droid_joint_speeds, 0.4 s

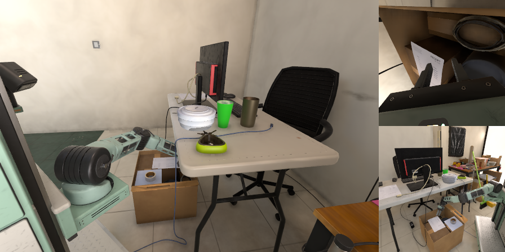R joints -31 101 -62 72 -49 -78 -32, 856 1 322, 28 58 -77, -33 -69 -64, 48. Torso joints 332. Camera 48 -653 1082, 75 54 -38, 59 -81 2

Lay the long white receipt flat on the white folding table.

[0.01, 0.06, 0.03, -0.18, 0.01, 0.13, 0.08, 0.57, 0.000]
